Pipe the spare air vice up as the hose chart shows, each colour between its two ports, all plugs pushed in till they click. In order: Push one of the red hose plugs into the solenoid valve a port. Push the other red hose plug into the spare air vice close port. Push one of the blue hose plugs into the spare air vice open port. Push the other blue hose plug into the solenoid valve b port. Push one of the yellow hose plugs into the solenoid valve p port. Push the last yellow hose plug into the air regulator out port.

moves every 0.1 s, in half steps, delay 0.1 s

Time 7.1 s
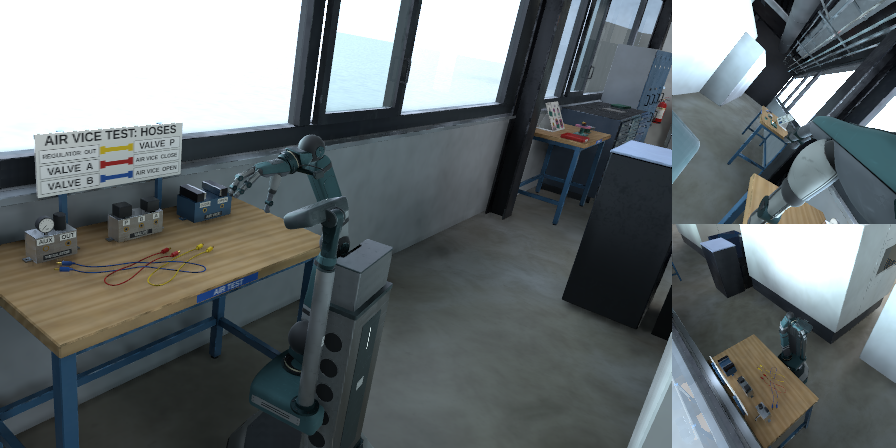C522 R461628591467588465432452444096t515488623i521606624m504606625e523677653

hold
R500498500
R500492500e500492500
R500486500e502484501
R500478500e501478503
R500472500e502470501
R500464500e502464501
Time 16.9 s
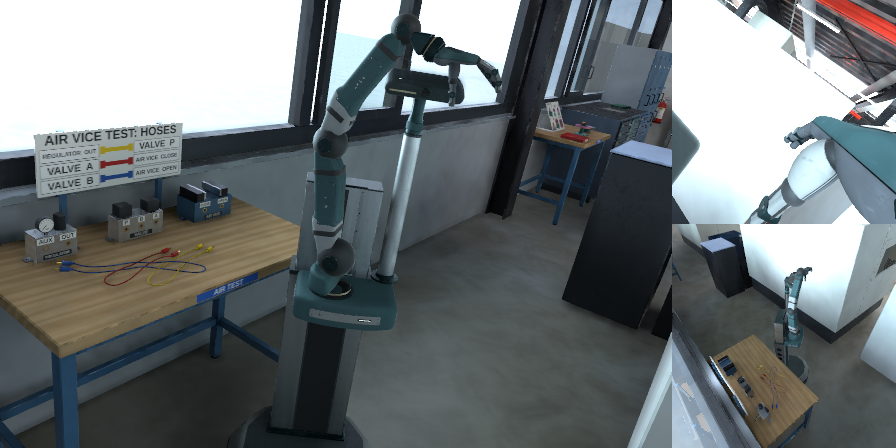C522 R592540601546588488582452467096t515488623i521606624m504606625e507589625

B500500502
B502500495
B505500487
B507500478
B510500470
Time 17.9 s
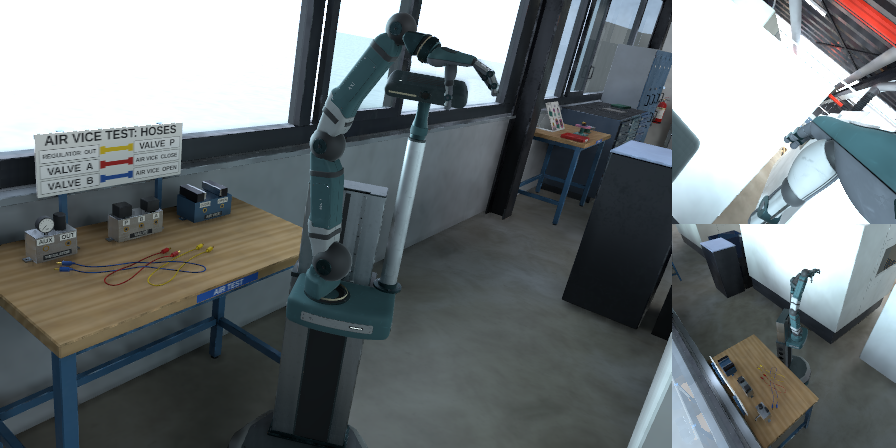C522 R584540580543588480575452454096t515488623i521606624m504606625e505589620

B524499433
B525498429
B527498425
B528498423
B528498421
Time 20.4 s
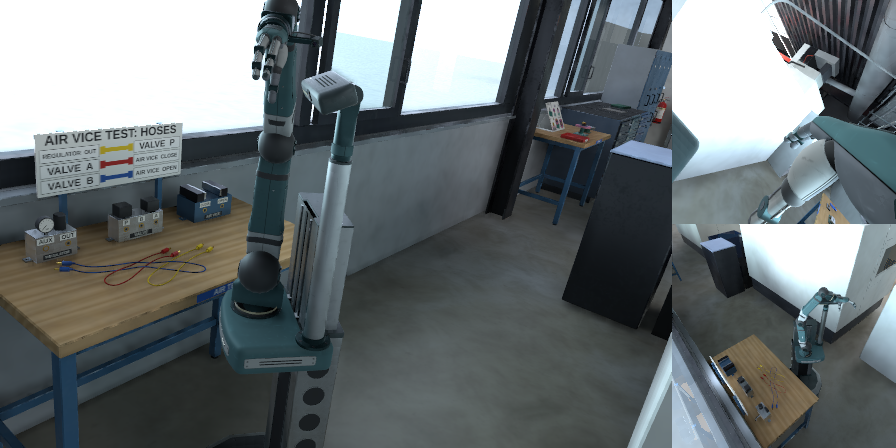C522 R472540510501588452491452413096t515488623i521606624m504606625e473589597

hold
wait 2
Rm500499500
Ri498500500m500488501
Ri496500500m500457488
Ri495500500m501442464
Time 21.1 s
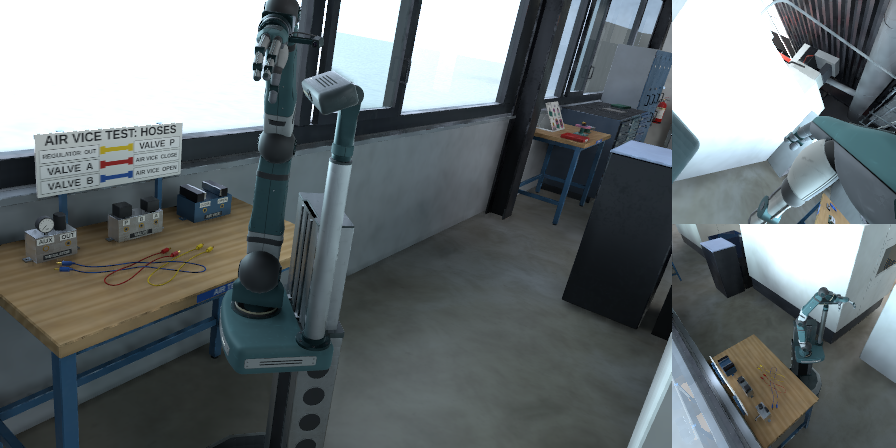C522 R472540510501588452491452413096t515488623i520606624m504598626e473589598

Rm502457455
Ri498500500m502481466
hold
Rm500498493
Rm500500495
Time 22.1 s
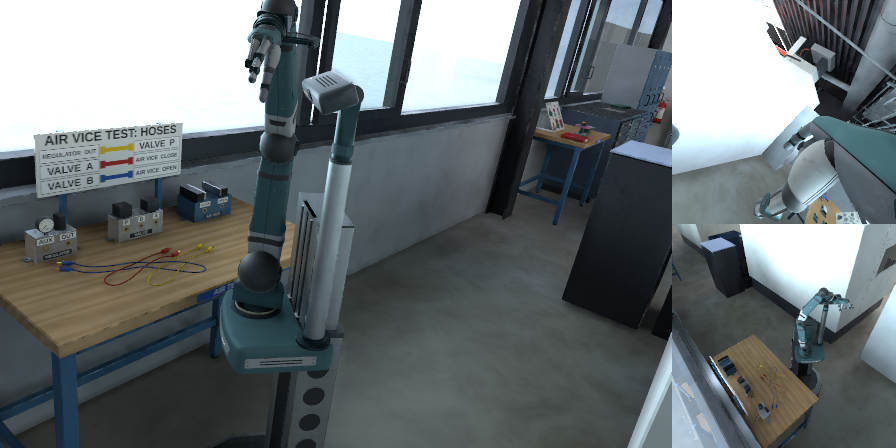C522 R465541510496588454484453413051t515501624i516591625m506544574e474589597

R398518503506534508500t501513483i501489485
R392522507506536508500t501510486i502490492
R391524515507534509500t500511491i501490497
R390524523507534509500t500510497i500494499
R391526528507534509500t500505499i500496500
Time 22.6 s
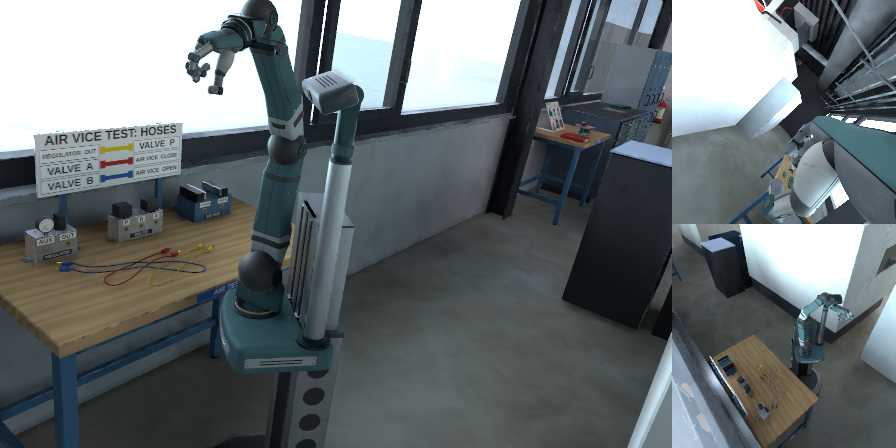C522 R438547512476590463461456419023t516520607i517571608m506544574e479589596

R393528535510532508500
R396528542510532508500
R399530548508530507500t501500500i500499500
R403532553509530505500t501502500
R406534558509530503500t500501500
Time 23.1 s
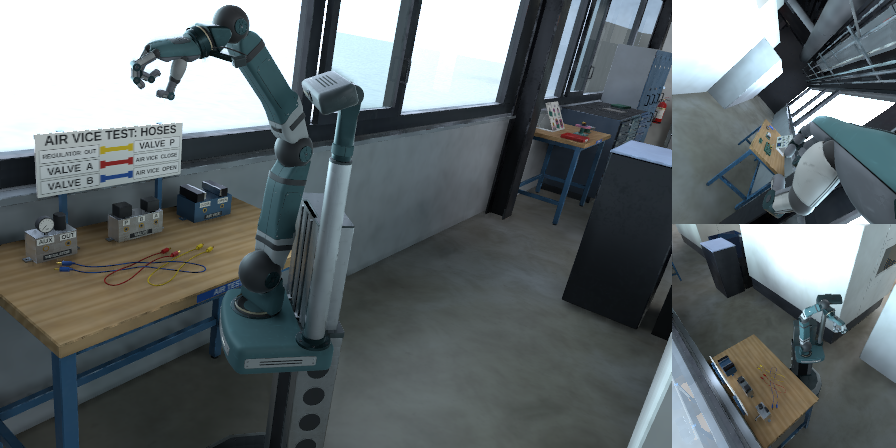C522 R411555521463591479441460430018t517523606i517568608m506544574e484589592

R408536563511528504500t500501499i501497499m500500499
R413536569511526504500t500501500i500499500m500500501
R418536573509526503500i500501500m500500501
R421538576509526503500
R424540579510524501500i500501500
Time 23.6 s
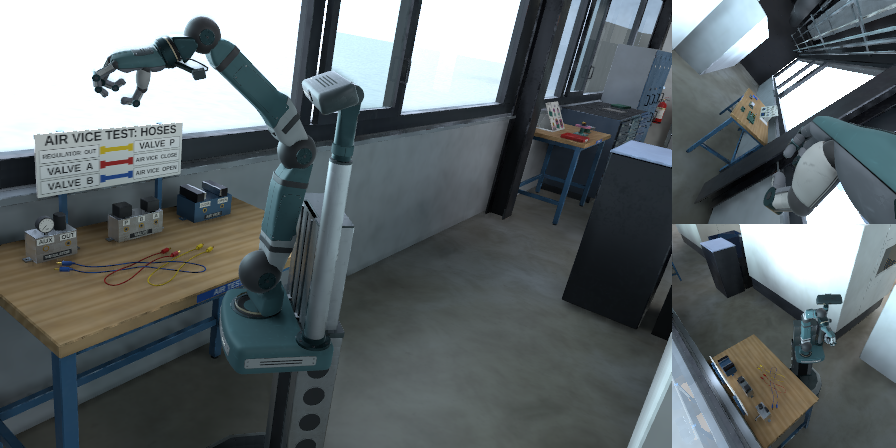C522 R388565538459591496426464443016t517525606i517568608m506544575e486589588

R429542583510524501500
R434542587510524501500
R441544590510522501500
R445546591509522499500
R449546592509522499500
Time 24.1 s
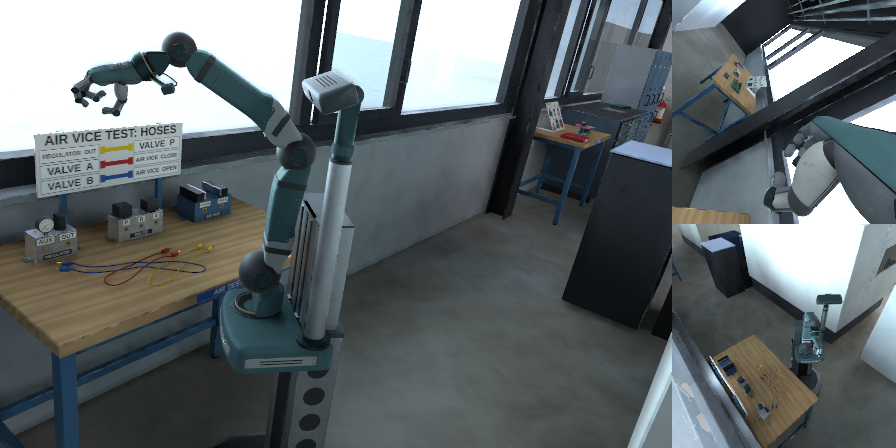C522 R371577560460591512415468457016t517525606i517568608m506544575e486589584

R451548593509520499500
R457550595509520499500
R464552598510520497500
R470554598510518497500
R472556598510518497500
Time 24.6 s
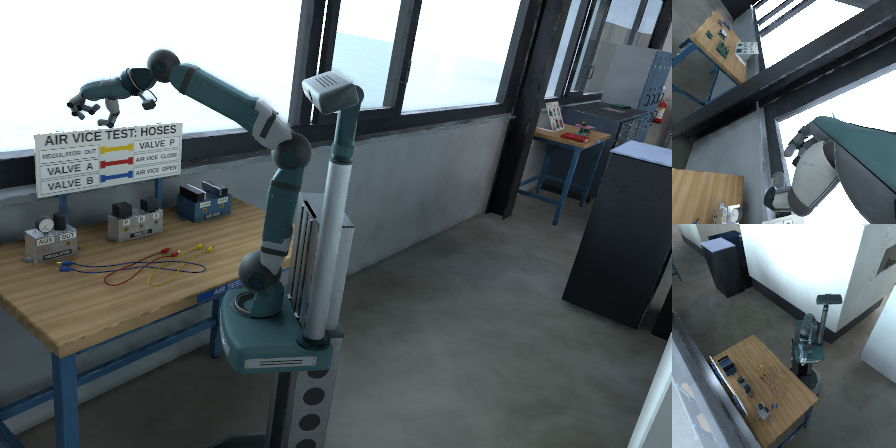C522 R359590585465590525408473472016t517525606i517568608m506544575e483588580

R477558598508518496500
R481558597508516496500
R486560597508516496500
R492564597508516496500
R496566596508516496500
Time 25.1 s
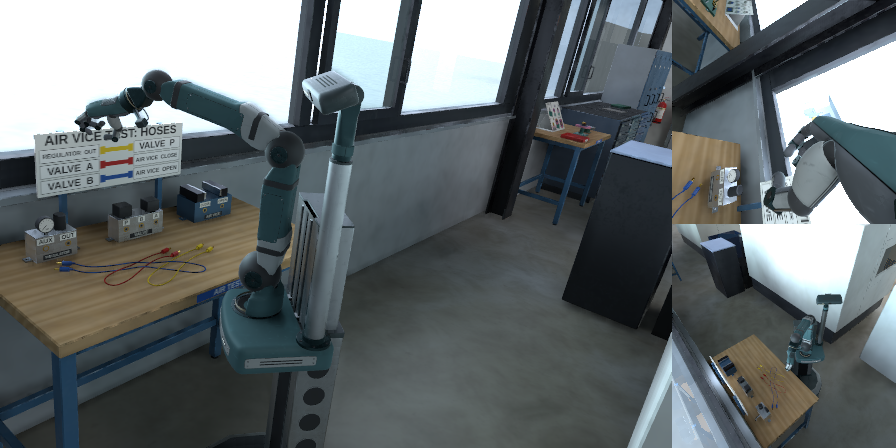C522 R354606610473590536404478485016t517525606i517568608m506544575e479588579

R499566595508514496500
R502568592508514496500
R507572591506514494500
R512572587506512494500
R518576582506512494500
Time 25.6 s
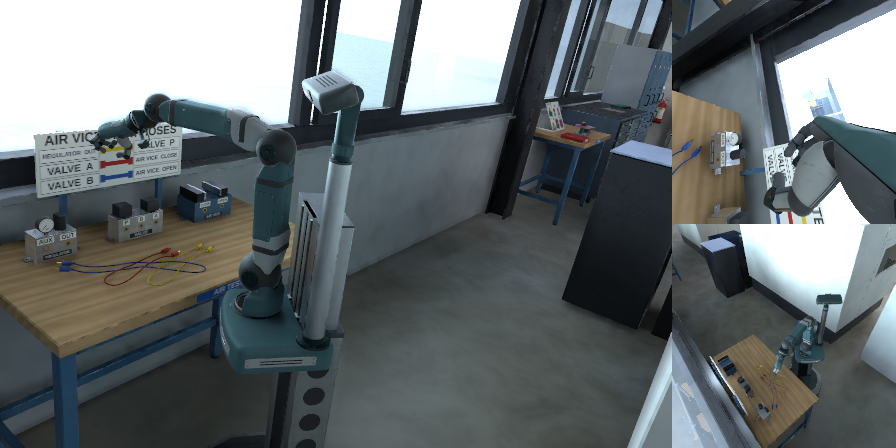C522 R355624634482588543402482496016t517525606i517568608m506544575e474588580

R521578581506512496500
R521580579506512496500
R524580576506510494500
R529582569506508494500
R526568553504508495500
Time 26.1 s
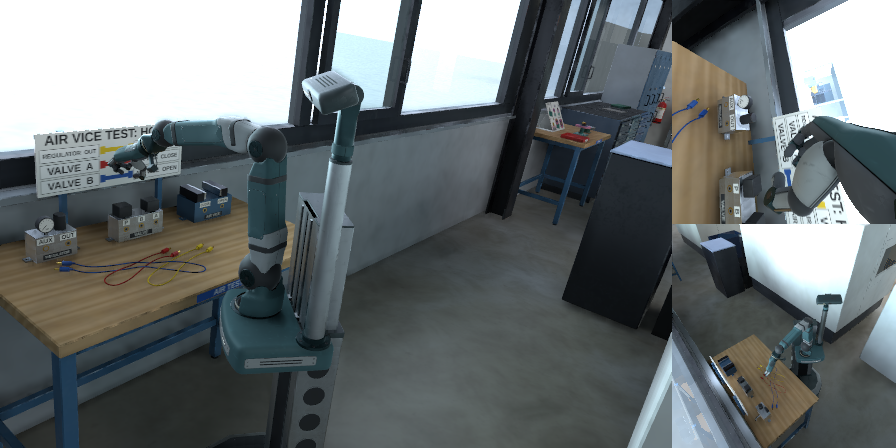C522 R360646654492587549401487505016t517525606i517568608m506544575e468588583

R515536529
hold
hold
hold
R504512506501500498500
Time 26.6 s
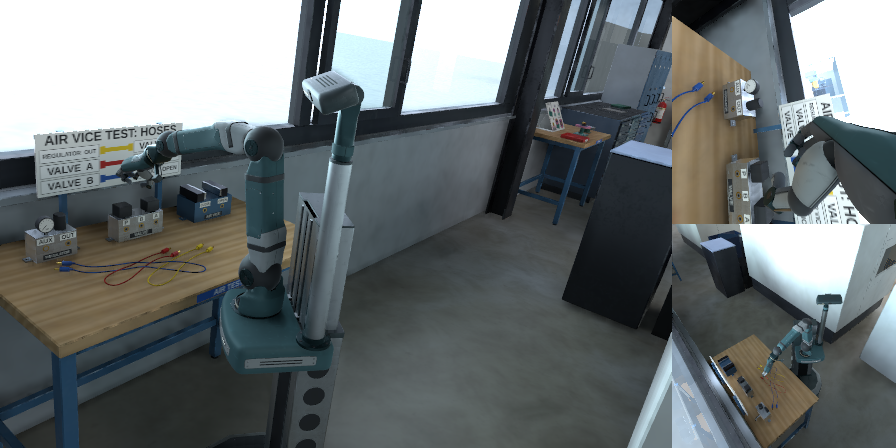C522 R363653659494586550401489508016t517525606i517568608m506544575e466588585

R509528511
R517552519503502497500
R525572526503504497500
R530582529504504495500
R529588531505504493500
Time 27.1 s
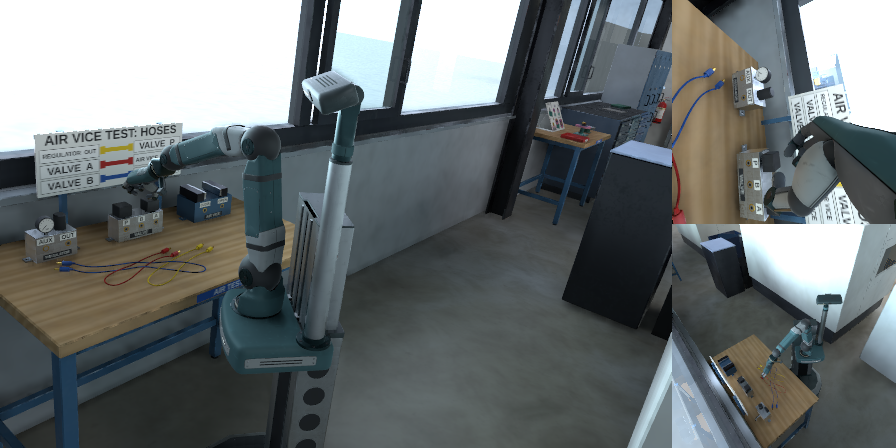C522 R368666664498586552401491510016t517525606i517568608m506544575e463588587

R531590534503504492500
R533590533502504494500
R533590533504504495500
R533590533504504495500
R531586532502504494500
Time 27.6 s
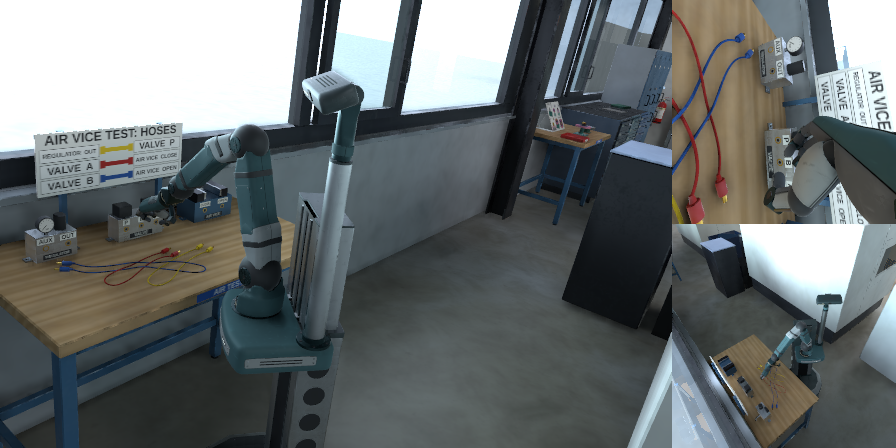C522 R376690673504584554401497513016t517525606i517568608m506544575e455591596

R528578529502504494500
R520556522
R514536515503502499500
R508516507501500498500
hold
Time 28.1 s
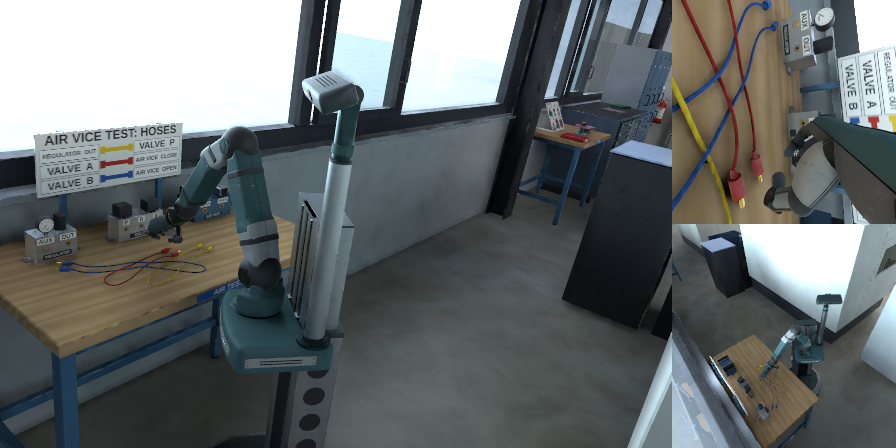C522 R382706679509583555401500516016t517525606i517568608m506544575e448595605

R500500500
hold
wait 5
R498506499
R496514499
R494526500
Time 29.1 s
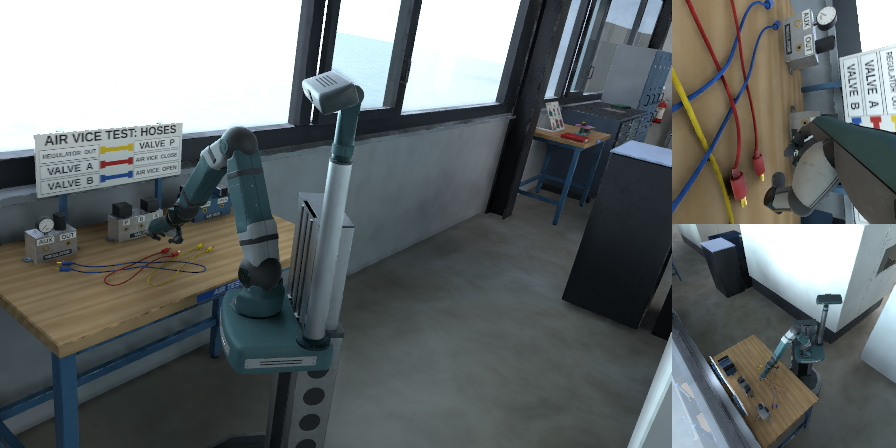C522 R382707679509583555401500516016t517525606i517568608m506544575e447595606

R494532500
R496524501
R498516499
R494510500
R489508501500498500500
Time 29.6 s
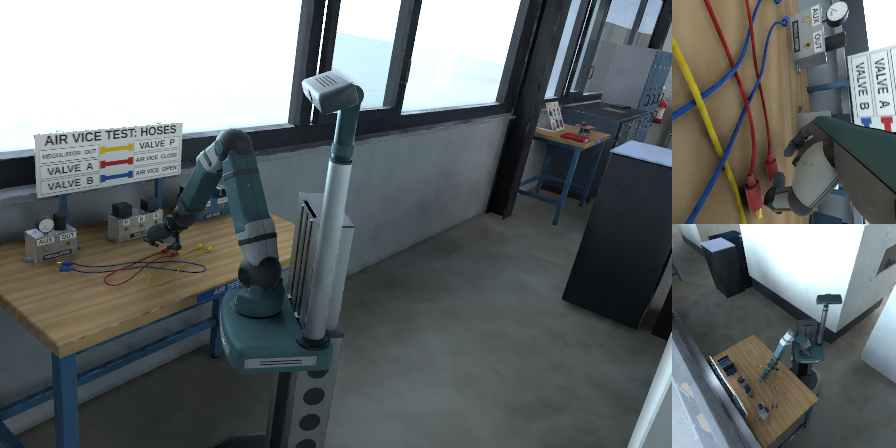C522 R381713679509583555401500515016t517525606i517568608m506544575e443598610

R489508502
R490510503
R491512501
R491514501
R496510501
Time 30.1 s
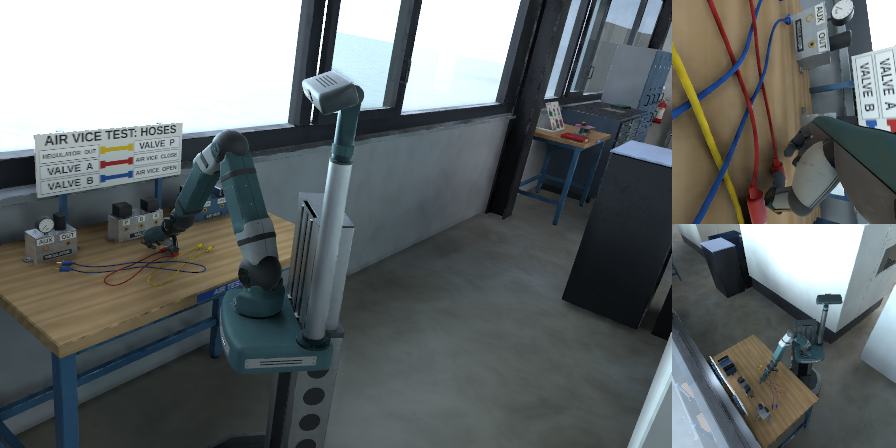C522 R378716679508583555401500514016t517525606i517568608m506544575e440600612

R498504499502500501500
R500502500
hold
Rt501505500i500496501
R500500500
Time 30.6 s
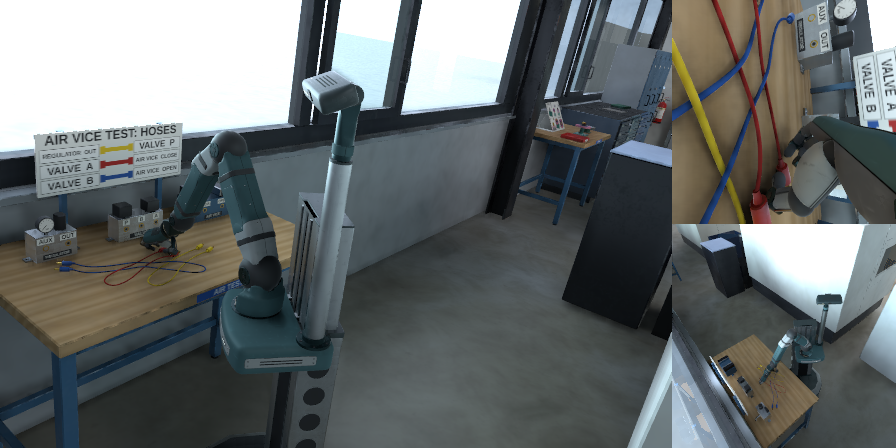C522 R377717679508583556401500514016t517525606i517568607m506544575e440601612

Ri500495500
Ri501495500
Rt500502500i501495500
Ri501495500
Rt500503500i501495500
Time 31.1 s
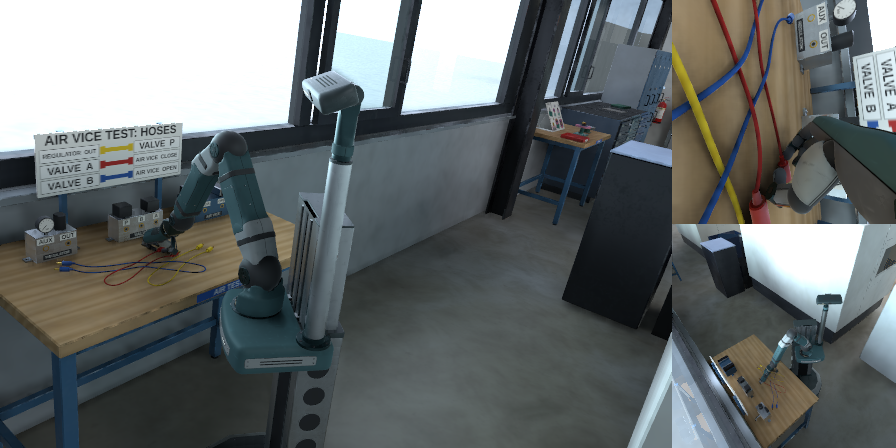C522 R377717679508583556401500514007t518531606i518562608m506544575e440601612

Rt500503500i500495500
Rt500500499i500499499m500500499
Rt501504497i501496497m500500497
Rt501508496i501493496
Rt501507497i501494497m500500497
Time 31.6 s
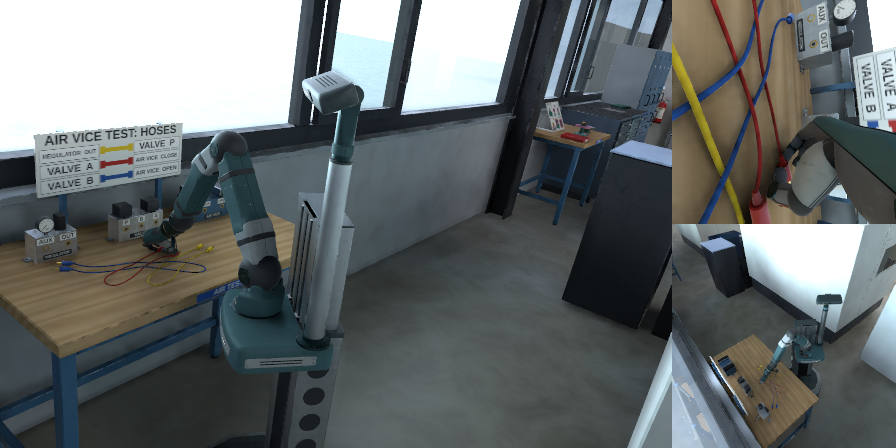C522 R377717679508583556401500514004t517532606i519558607m506544573e440601612

Rt501505498i501495498m500500497
R500500500500500500500t500501499i500497499m500500497
Rt500502499m500500497
Rt500501499m500500497
Rm500500497
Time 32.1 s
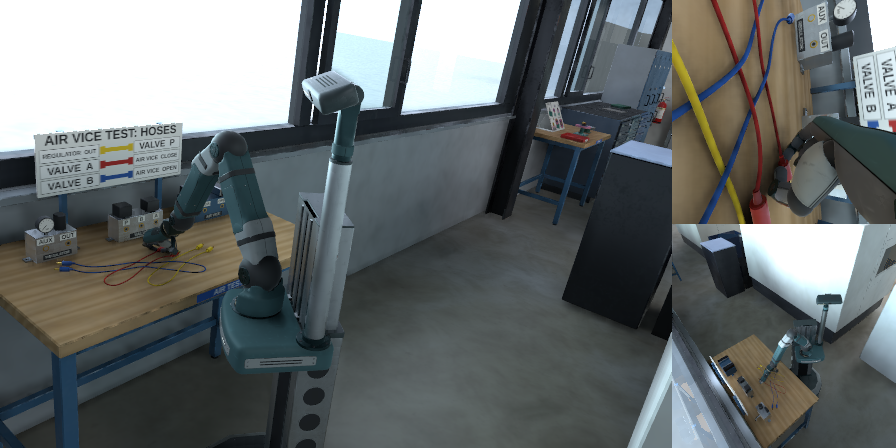C522 R377717679508583555401500514003t518533606i518559607m506544569e440601612

R500498500m500500497
R500490500m500500497
R499480502
R499464502501498498500
R501456503502496494500m500501499
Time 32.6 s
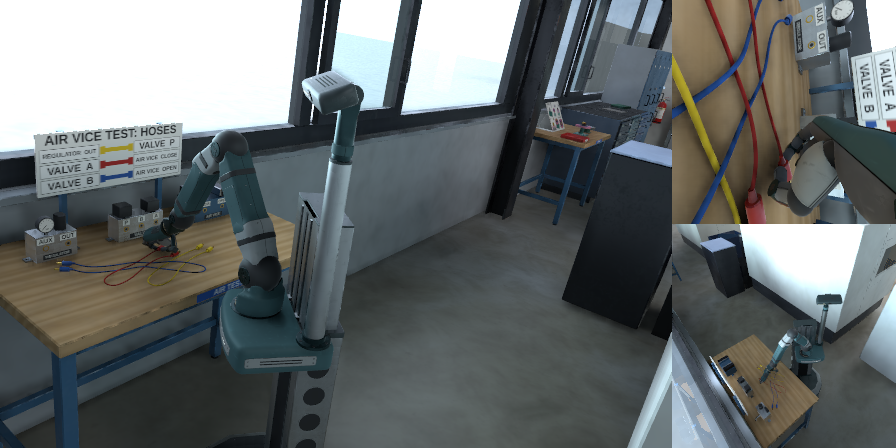C522 R377715679508583556401500514004t518533606i518559607m506544564e441600611

R500462506505490487500
R498476512507484481500
R497486514508478477500
R499492515509476474500
R499494516509474474500
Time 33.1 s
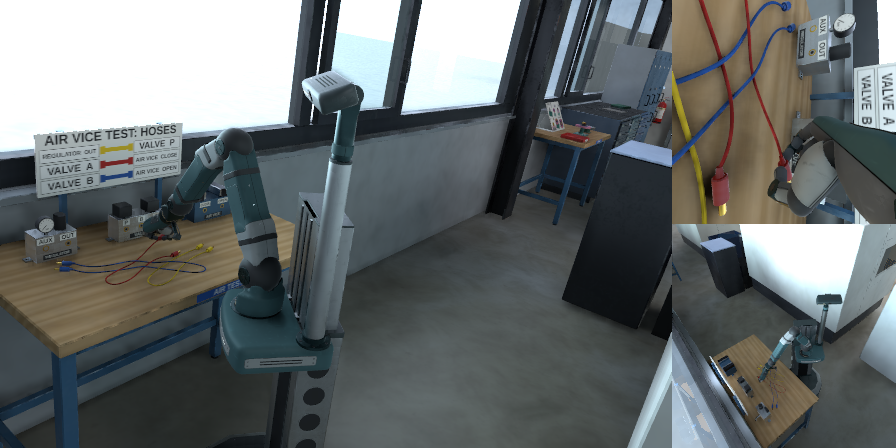C522 R377706682512579561401513502004t518533606i518559607m506545563e444597608

R499494516509474475500t500502498
R499492515509474475500
R501492515509472475500
R500494517509472475500t500501499
R500494517506472477500
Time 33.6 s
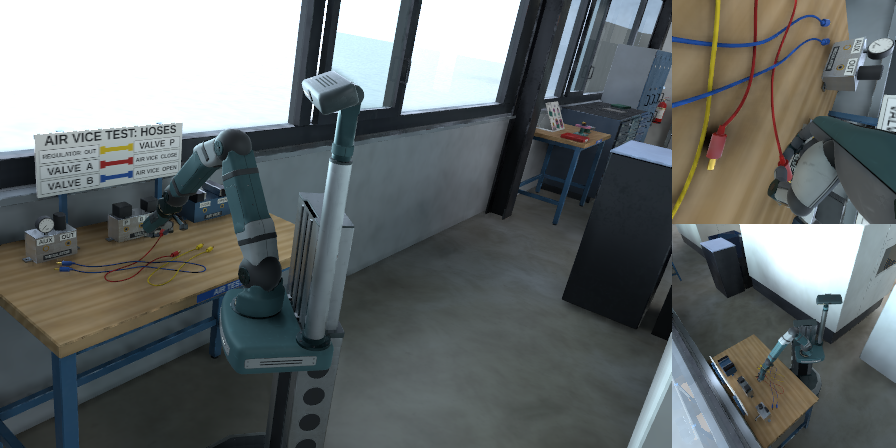C522 R377704686513570570409537480004t518533606i518559607m506545563e443598610

R500494517506472477500
R500492517506472477500
R500492517506472477500t500502498
R501494515504470476500t500501499
R502494518503470478500
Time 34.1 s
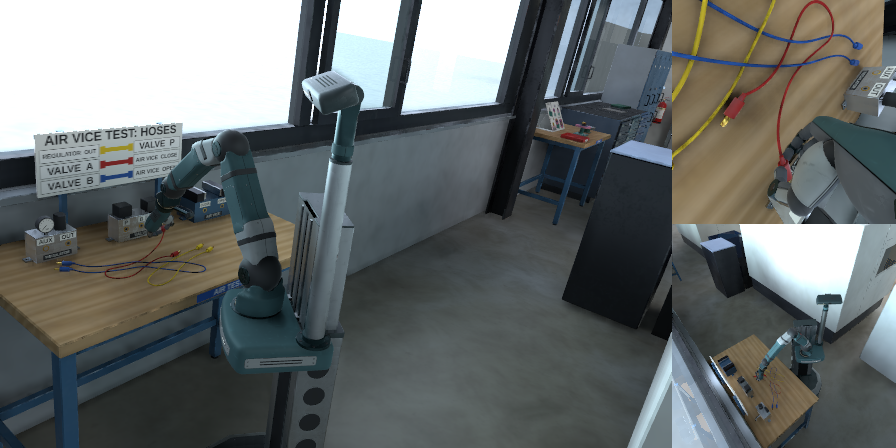C522 R377702691508563577428557460004t518533606i518559607m506545563e441600612

R502492520505470479500
R502492518503470480500
R502494518503470480500
R498504518501474484500
R493516519500480487500
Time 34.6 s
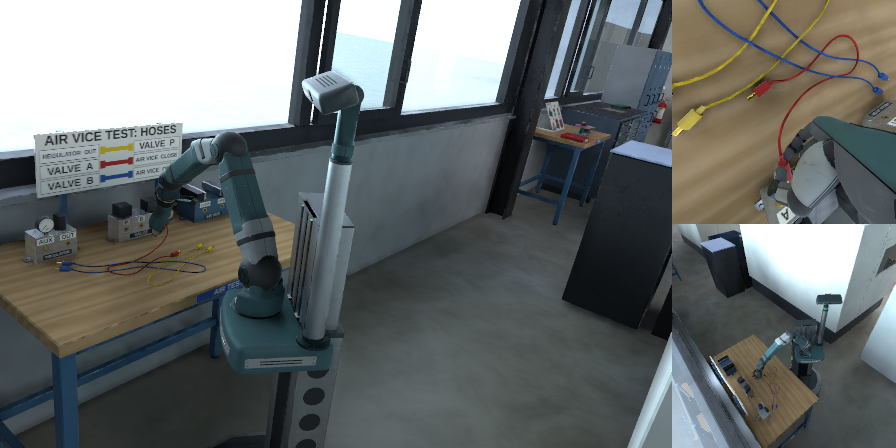C522 R376700696497560580456571445004t518533606i518559607m506545563e439602615

R486532521501488492500
R483542518
R485538512500498500500
R489524507
R495512502
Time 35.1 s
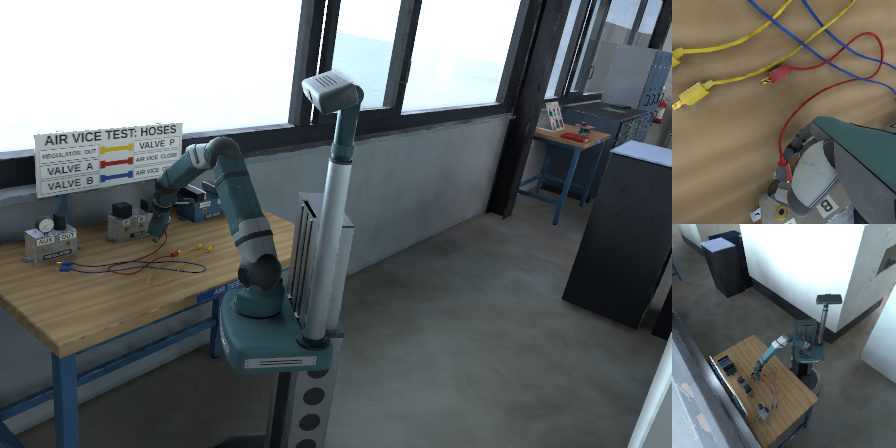C522 R373708701493560580466574441004t518533606i518559607m506545563e434608621

hold
hold
hold
R500496506
R500494513501498498500
R498492523
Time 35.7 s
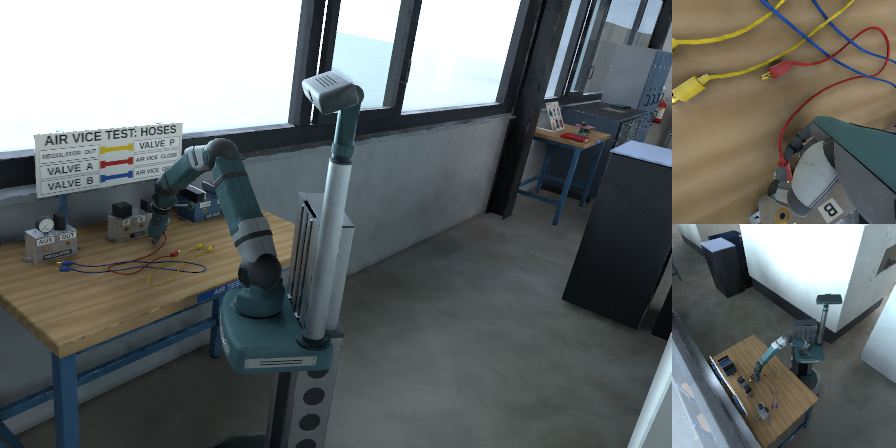C522 R372710701492560580466574441004t518533606i518559607m506545563e433609622

R496490530503498499500
R496490530
R497492527503498499500
R497494516
R497496509
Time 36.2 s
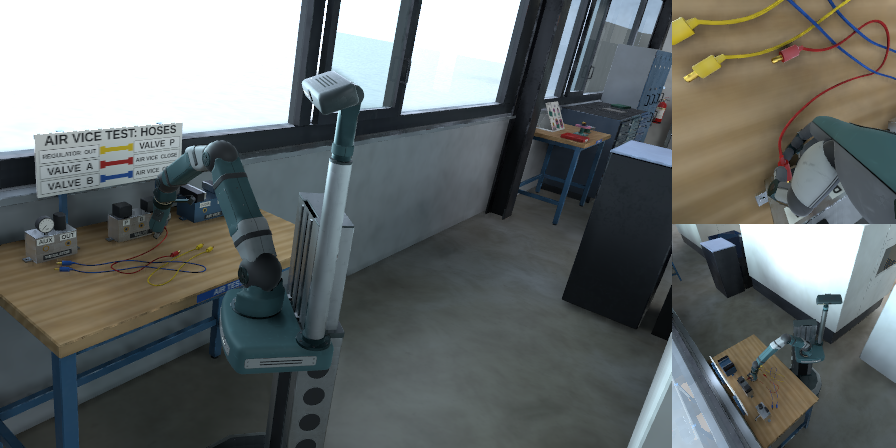C522 R371707708491559580469575442004t518533606i518559607m506545563e433612625

R494498506
R494500506
R492500506
R492500504
R494500504
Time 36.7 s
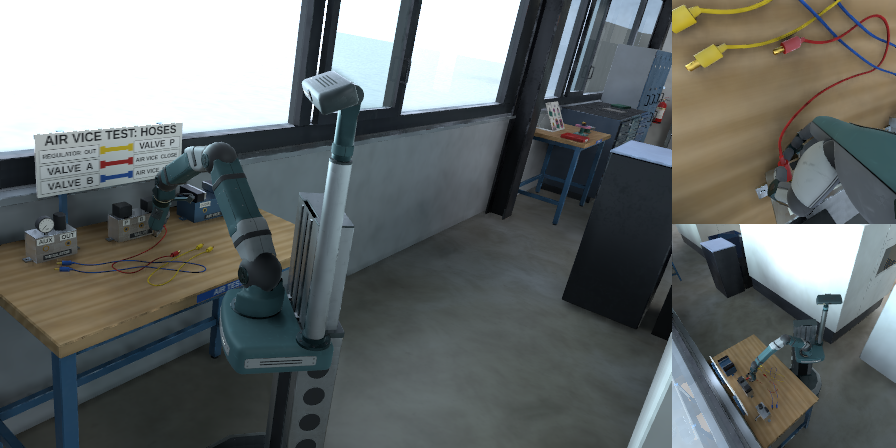C522 R369707710491559581469575442004t518533606i518559607m506545563e432613626

R496500505500500500500
hold
Rt500502498i501497498
Rt500503498i501496498
Rt500504498i501495498
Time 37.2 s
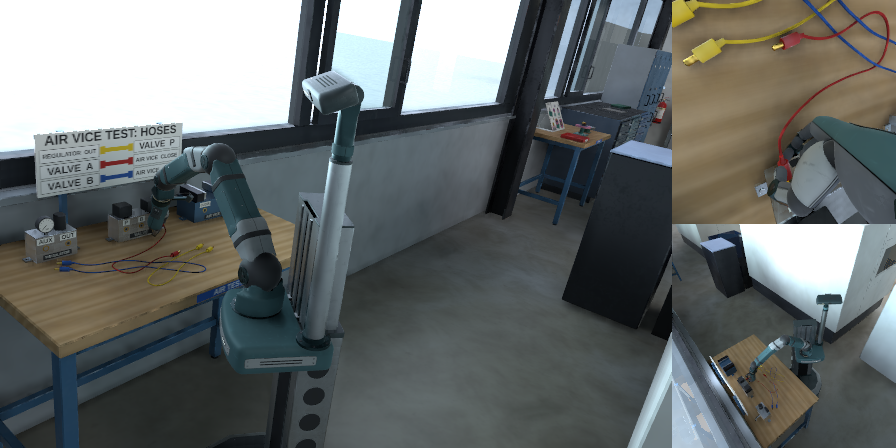C522 R369707711491559580469575442004t518533606i518559607m506545563e431614627

Rt499503498
R497498501502502505500t499506497i501492496
R494498504506506508500t500509495i502489494
R494498506505508510500t501512494i503487493
R494498506504506508500t501514492i503485491
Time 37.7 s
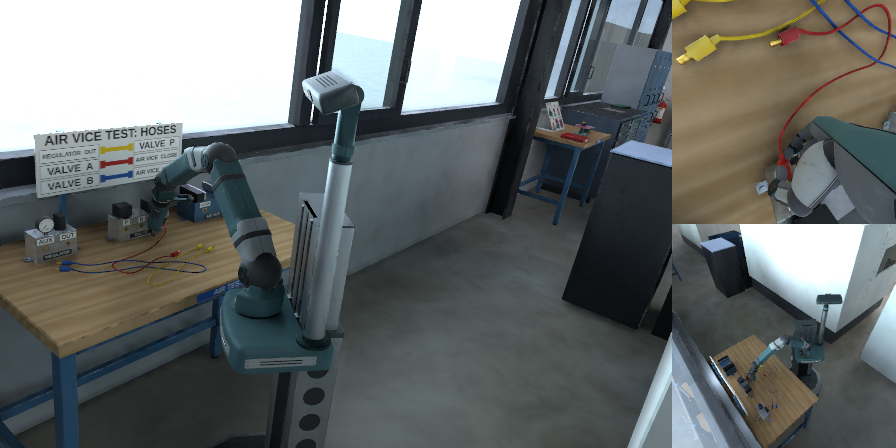C522 R368707711491556582464575445003t518534606i519559607m506545563e431613626

R494498506t501516491i501484490
R491500507t501518489i498484489
R486498510501500503500t502520488i502480486
R486494510t503520488
R485492512i504479485
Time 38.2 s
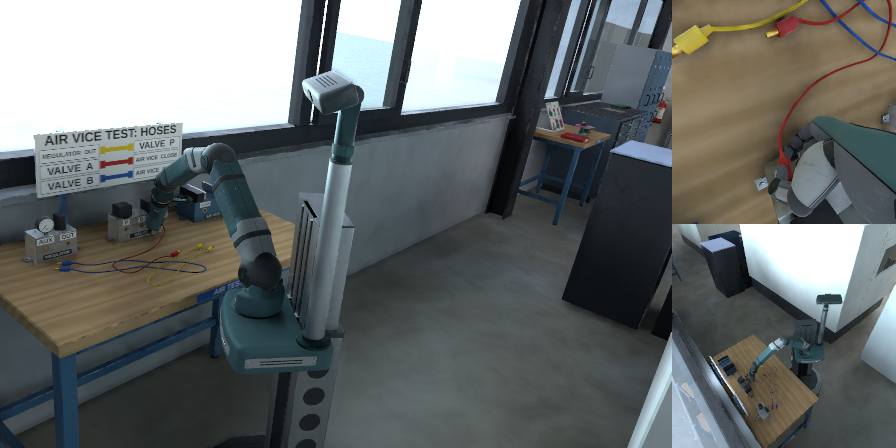C522 R367707713492555583461575446002t518535605i519559608m506545563e431614627

R484492516
R482492515
R482492515
hold
R485490512
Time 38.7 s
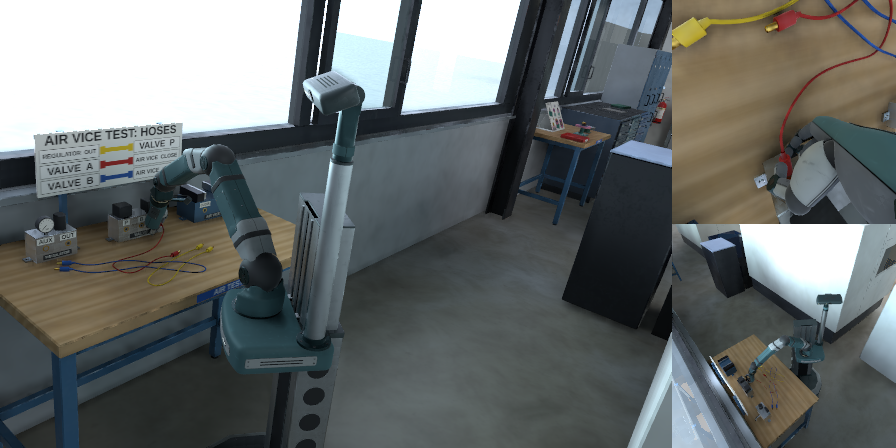C522 R366707714492556583461575446001t521536603i519559608m506545563e430615628

R485490512
hold
hold
R488492511
R490492509
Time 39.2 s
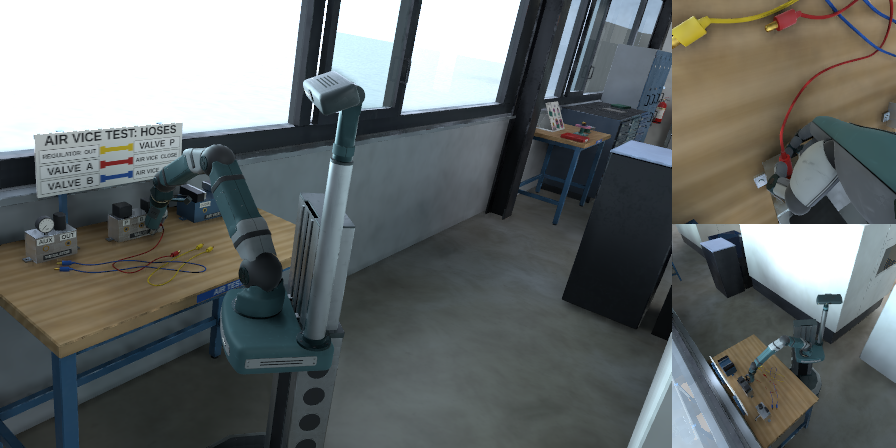C522 R366707714492555583461575446001t521536603i519559608m506545563e430615628

R490492511
R487492514
R483492518
R483492519
hold
hold
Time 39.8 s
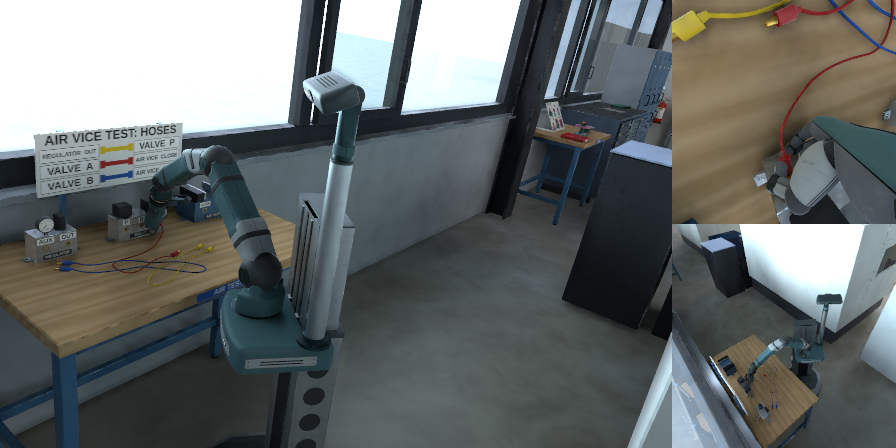C522 R365707715492556583462575446000t521537603i519559607m506545563e429616628

R493494508502500501500
R497496501
R500498500500500500500
R503498499
hold
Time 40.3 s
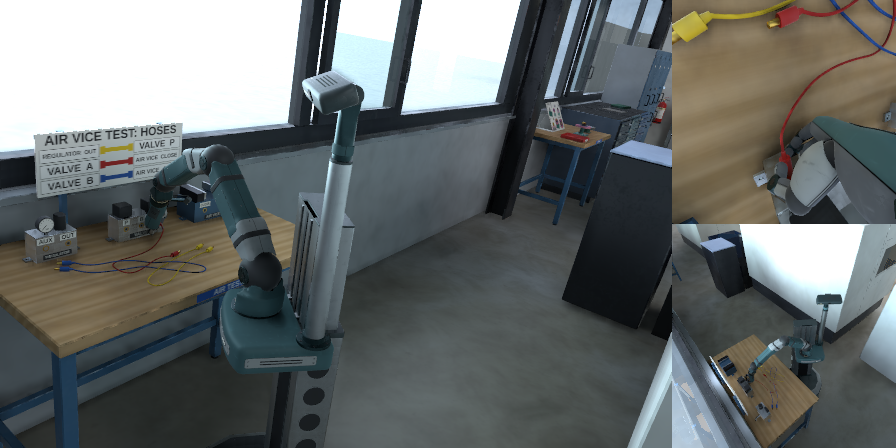C522 R366707714491555583462575446000t520536604i519559608m506545563e430616628

hold
Rt500514493i503484490
Rt500505498i501494497
Rt500499500i500501500
Rt500496502i500503500
Rt500495501i500504499
Rt498491500i499508499m500499505
Rt497493500i498508499m500498507
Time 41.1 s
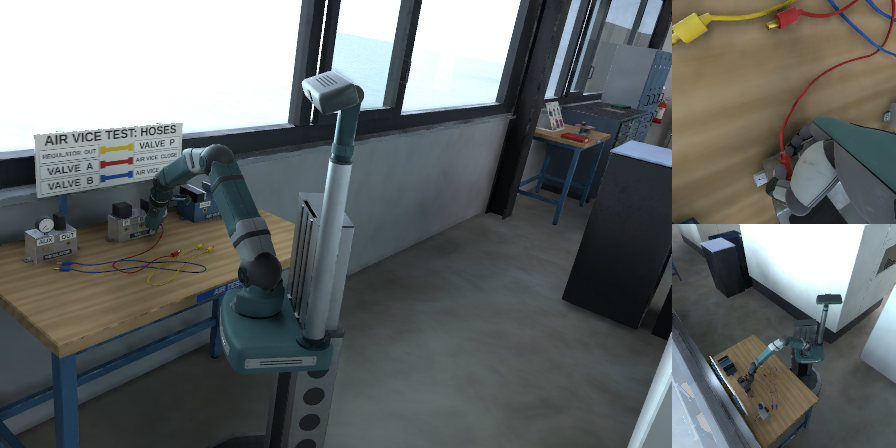C522 R366707714491555583462575446006t520533605i518562608m506545563e430615628

Rt498496501i499504500m500498508
Rm500500506
Rt499500501
R498498499i500499500m500501502
R499494497
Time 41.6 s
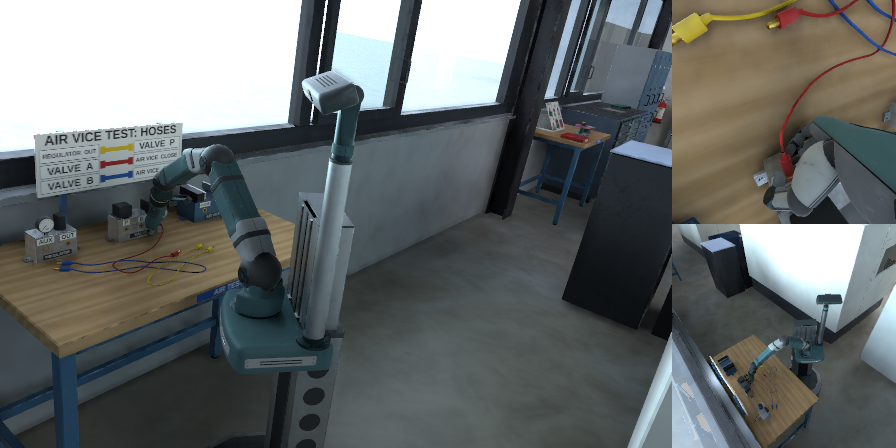C522 R366707714491555583462575446015t518526606i517569607m506543573e430615628

R498488493m500500501
R499478485
R500470477499500502500
R504468470498506506500
R511474468497514509500
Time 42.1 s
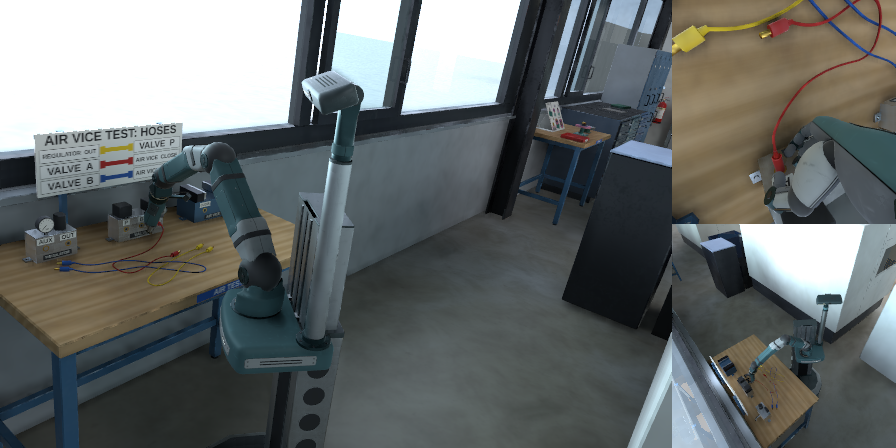C522 R365702711491555583461575446015t517526606i517568607m506543574e432612625

R516482467497522514500
R520488467496528518500
R522492467495530520500
R522492467495530521500
R521492469493530521500
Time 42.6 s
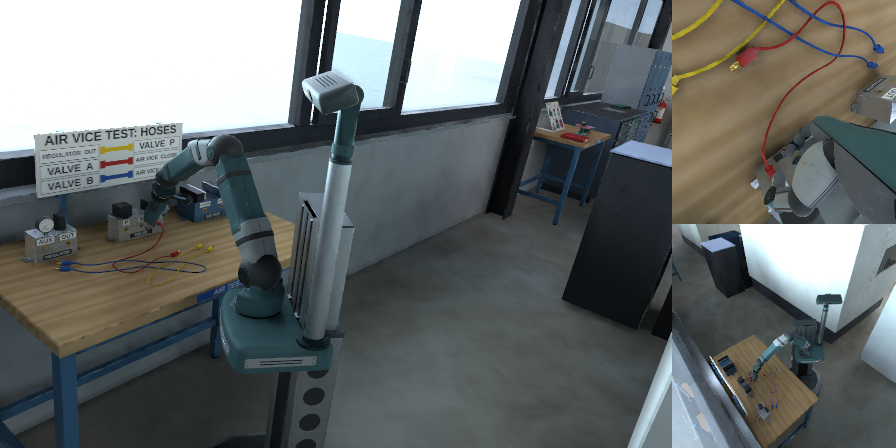C522 R370698702500557582441566454015t517526606i517568607m506543574e437604618

R522492467493530521500
R522494467492530523500
R521496469492530523500
R523502470492528523500
R523508470492528523500
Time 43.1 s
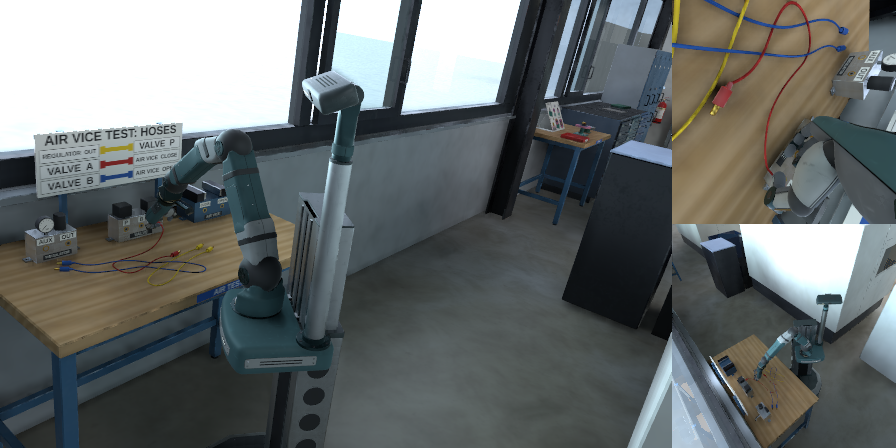C522 R377696693511564576417548471015t517526606i517568607m506543574e444598610

R523512470492528523500
R523516470490528522500
R523518470490526524500
R523518470491526525500
R523520470491526525500
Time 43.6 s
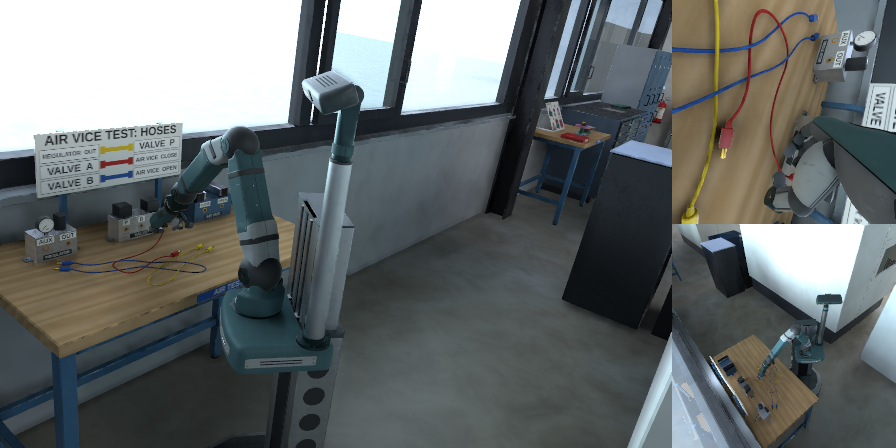C522 R383700685515572567404527492015t517526606i517568607m506543574e448595606

R523520470490526524500
R522516472490524524500
R522516474490522522500
R517512481492516516500
R510508489496510511500
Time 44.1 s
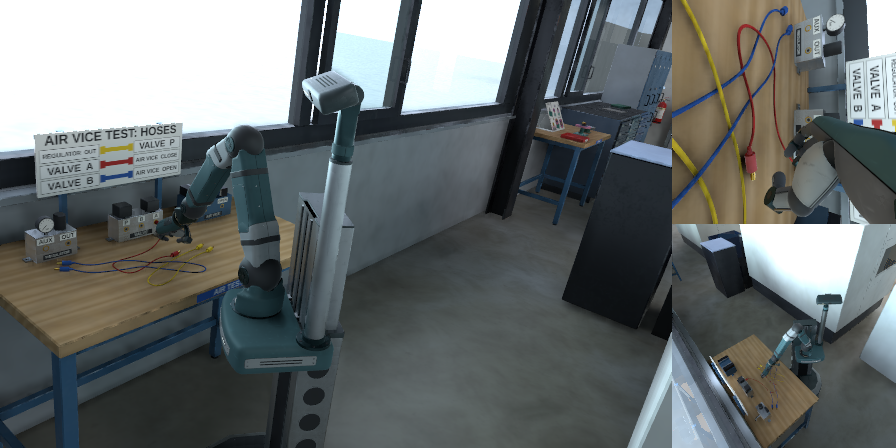C522 R390705676512581557401505514015t517526606i517568607m506543574e452593603

R505504493
hold
R500500500500500500500
hold
R500502500
R497508501
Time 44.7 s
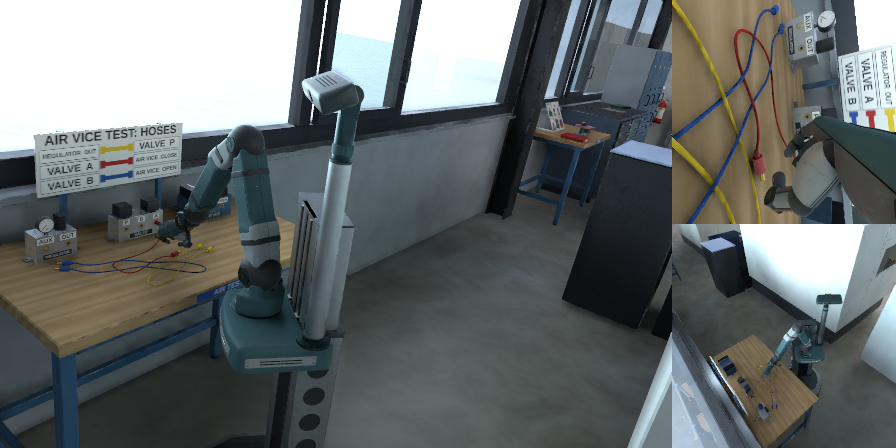C522 R391707675510583555402500519015t517526606i517568607m506543574e452593602

R497514501
R496524501498500499500
R496530501
R497524501
R497516501
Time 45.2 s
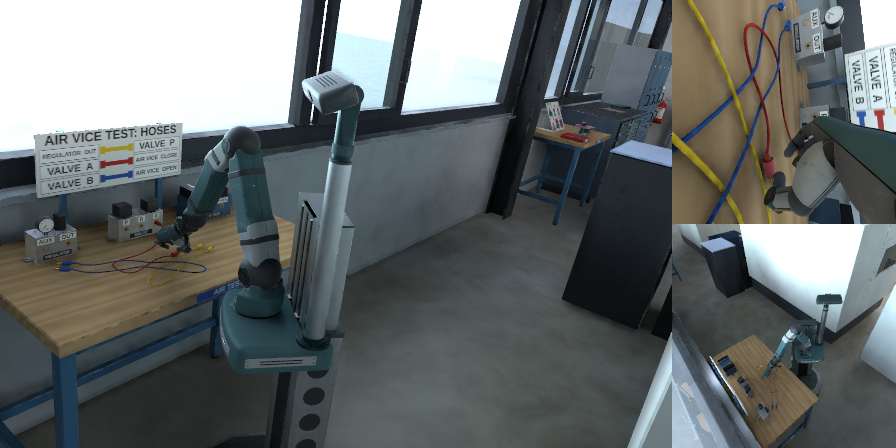C522 R390712675511583554402500519015t517526606i517568607m506543574e449595606

R496510501
R491508501
R490508503500498500500
R489510502
R487512502
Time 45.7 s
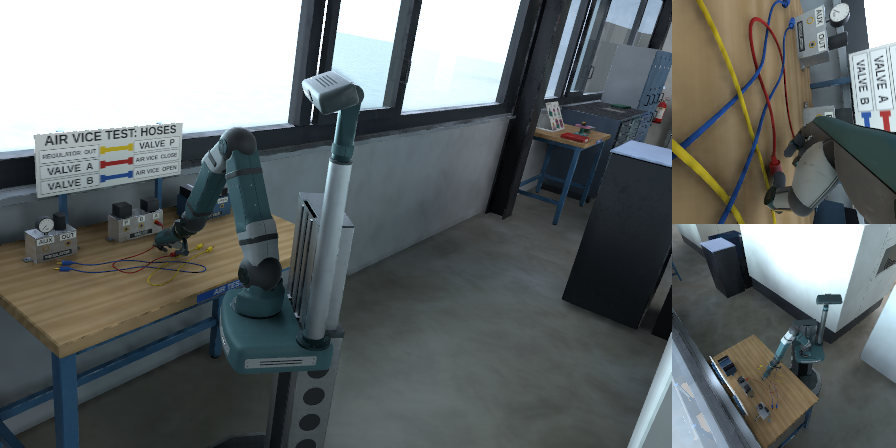C522 R388715676510583555402500518015t517526606i517568607m506543574e446596608

R486512504500498500500
R490508503
hold
hold
hold
hold
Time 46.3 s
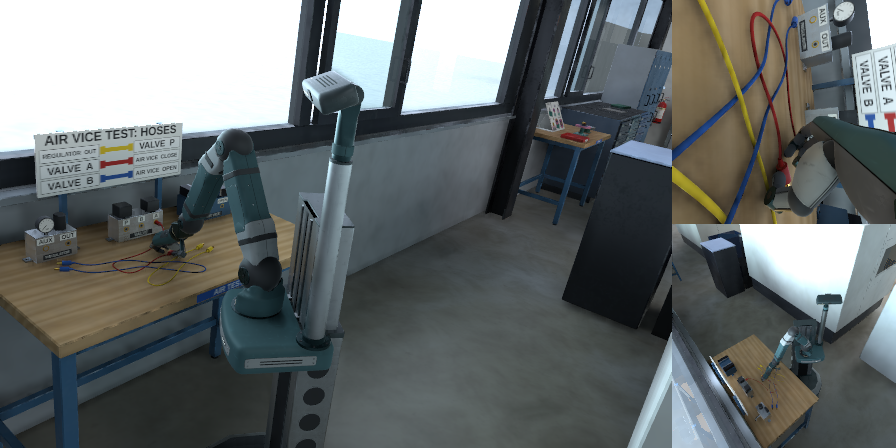C522 R386717676510583555401500517015t517526606i517568607m506543574e444598610

Rt501505500i501496500
R500502500
Ri500496500
Ri500496501
Ri500496501
